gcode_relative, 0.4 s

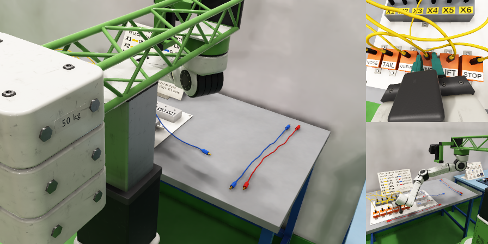R 468 647 907, 71 18 -68, 25 -97 0, 26. Base. Camera -712 -485 1813, 76 39 -53, 50 -86 8

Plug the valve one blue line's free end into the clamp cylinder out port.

G91 G1 X-3.9 Y-1.3 Z4.9
